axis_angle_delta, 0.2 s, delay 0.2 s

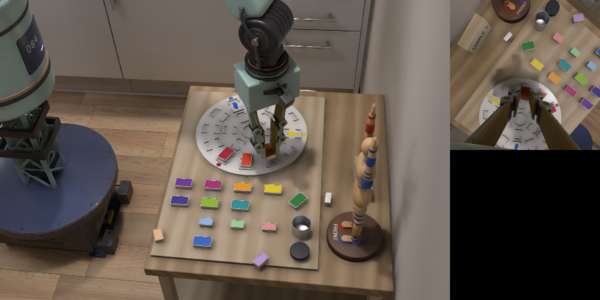R 805 -276 71, 0 -1 -100, -86 -50 1, 23. Camera 903 -1215 1129, -14 65 -75, 99 14 -6

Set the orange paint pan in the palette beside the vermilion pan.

position: 0.1 0.0 -1.3; rotation: 0.99 -0.14 0.09 0.6; gripper: 1.7
